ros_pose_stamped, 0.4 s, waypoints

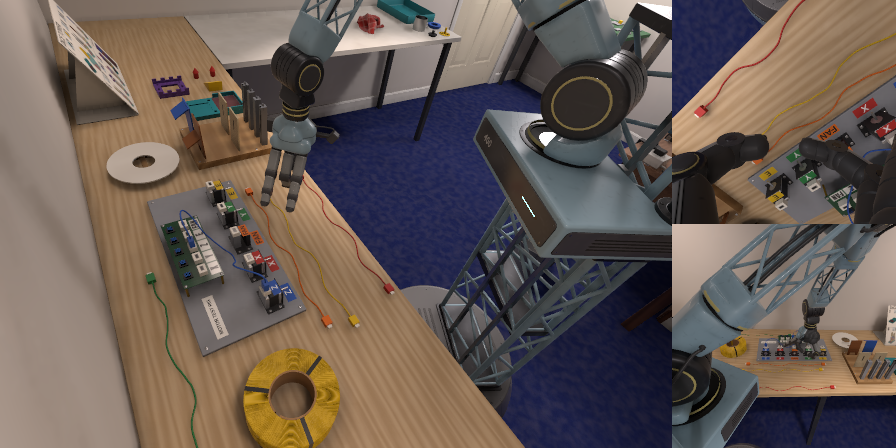R 586 -151 156, 0 0 -100, 27 96 0, 31, tips 0 -28 158, 30 124 158, 0 26 160, -30 124 157. Base. Camera 601 589 762, -14 -68 -72, -99 7 12
pose: {position: {x: 0.5861, y: -0.1513, z: 0.1564}, orientation: {x: -0.138, y: -0.990, z: 0.002, w: 0.001}}
gripper: {position: 0.0306}
thumb: {thumb_x: 0.0000, thumb_y: -0.0279, thumb_z: 0.1579}
index: {index_x: 0.0303, index_y: 0.1242, index_z: 0.1575}
middle: {middle_x: 0.0000, middle_y: 0.0260, middle_z: 0.1602}
ring: {ring_x: -0.0303, ring_y: 0.1244, ring_z: 0.1573}
base: {forward: 0.0000, left: 0.0000, turn_left: 0.000}

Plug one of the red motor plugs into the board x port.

pose: {position: {x: 0.5635, y: -0.2841, z: 0.1366}, orientation: {x: -0.328, y: -0.945, z: 0.002, w: 0.000}}
gripper: {position: 0.0304}
thumb: {thumb_x: 0.0000, thumb_y: -0.0280, thumb_z: 0.1576}
index: {index_x: 0.0303, index_y: 0.1240, index_z: 0.1578}
middle: {middle_x: 0.0000, middle_y: 0.0269, middle_z: 0.1597}
ring: {ring_x: -0.0303, ring_y: 0.1238, ring_z: 0.1579}
